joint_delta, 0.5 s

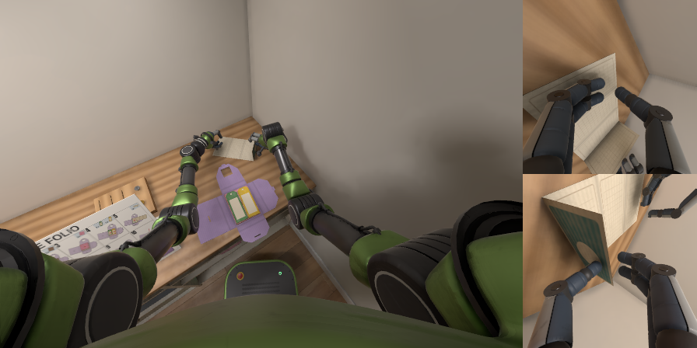R joints -15 30 72 -6 -81 -43, 754 -6 901, 60 53 -59, 15 65 74, 22, tips 0 -20 146, 12 19 147, -12 19 147. L joints 8 28 55 94 -37 83, 810 194 867, 64 -35 -68, 60 -32 73, 14, tips 0 16 145, 12 -15 147, -12 -15 146. Torso joints 616. Base. Camera 104 -3 1607, 53 -3 -85, -6 -100 0

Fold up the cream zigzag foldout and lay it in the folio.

R493509494435466481501t500500500i500500500m500500500 L505509462537497454500t500500500i500500500m500500500
